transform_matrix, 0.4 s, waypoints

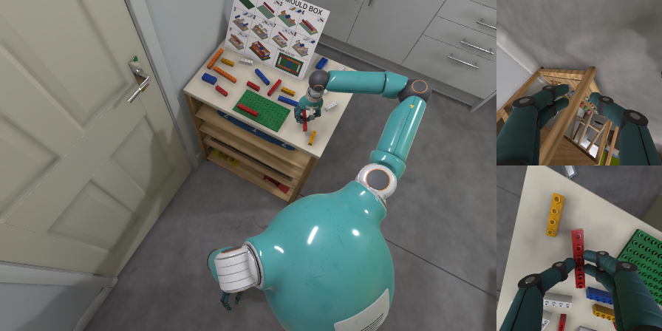R 483 -285 813, 0 1 -100, 50 87 1, 9, tips 0 -14 144, 12 13 146, -12 13 146. L 7 320 234, -68 31 -66, 1 -90 -43, 30, tips 0 24 146, 12 -23 147, -12 -23 147. Base. Camera 25 257 1828, 35 -21 -91, -48 -88 2
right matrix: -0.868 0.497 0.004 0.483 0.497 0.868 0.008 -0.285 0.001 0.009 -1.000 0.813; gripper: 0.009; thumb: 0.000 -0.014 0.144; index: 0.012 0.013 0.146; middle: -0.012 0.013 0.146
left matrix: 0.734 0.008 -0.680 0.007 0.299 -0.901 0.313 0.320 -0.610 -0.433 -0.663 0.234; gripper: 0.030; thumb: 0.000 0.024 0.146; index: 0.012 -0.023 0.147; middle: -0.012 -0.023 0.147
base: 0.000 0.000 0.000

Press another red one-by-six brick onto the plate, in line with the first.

right matrix: -0.997 0.072 0.004 0.517 0.072 0.997 0.027 -0.237 -0.002 0.028 -1.000 0.833; gripper: 0.000; thumb: 0.000 0.010 0.131; index: 0.012 -0.008 0.136; middle: -0.012 -0.008 0.136
left matrix: 0.733 0.007 -0.680 0.007 0.299 -0.902 0.313 0.320 -0.611 -0.433 -0.663 0.234; thumb: 0.000 0.024 0.145; index: 0.012 -0.023 0.146; middle: -0.012 -0.023 0.146
